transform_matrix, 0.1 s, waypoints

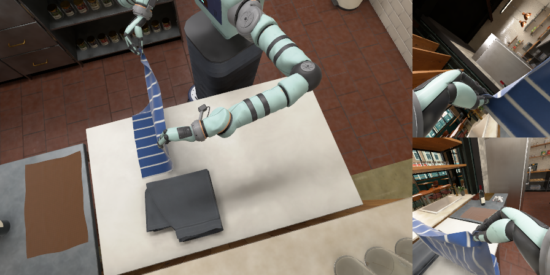R 446 97 1243, 22 77 -60, 96 -27 0, 0, tips 13 37 105, 18 43 106, 4 43 106. L 564 424 1244, 68 -22 -69, -66 21 -72, 0, tips 12 -37 104, 19 -41 105, 3 -38 105. Base. Camera 539 675 1943, -14 -25 -96, -81 58 -4
right matrix: 0.162 0.962 0.221 0.446 0.578 -0.274 0.768 0.097 0.800 0.004 -0.600 1.243; gripper: 0.000; thumb: 0.013 0.037 0.105; index: 0.018 0.043 0.106; middle: 0.004 0.043 0.106
left matrix: -0.305 -0.663 0.684 0.564 -0.952 0.209 -0.222 0.424 0.004 -0.719 -0.695 1.244; gripper: 0.000; thumb: 0.012 -0.037 0.104; index: 0.019 -0.041 0.105; middle: 0.003 -0.038 0.105
base: 0.000 0.000 0.000

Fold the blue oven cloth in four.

right matrix: 0.155 0.967 0.202 0.407 0.616 -0.255 0.746 0.112 0.772 0.008 -0.635 1.208; thumb: 0.017 0.072 0.085; index: 0.015 0.018 0.092; middle: 0.004 0.030 0.098
left matrix: -0.315 -0.647 0.695 0.525 -0.949 0.213 -0.232 0.439 0.002 -0.732 -0.681 1.209; thumb: 0.017 -0.069 0.085; index: 0.015 -0.018 0.092; middle: 0.004 -0.028 0.098
base: 0.000 0.001 -0.001
